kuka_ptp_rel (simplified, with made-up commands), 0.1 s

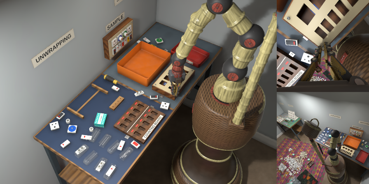R joints 7 -6 47 125 -1 15 -119, 329 -37 66, 0 -1 -100, -92 -39 0, 8. Torso joints 255. Base. Camera 248 1228 1474, 16 -64 -75, -97 -24 0

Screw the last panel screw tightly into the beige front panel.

PTP_REL {A1 -0.06, A2 -0.07, A3 0.10, A4 -0.27, A5 -0.01, A6 0.34, A7 12.08}
GRIP(0.0)
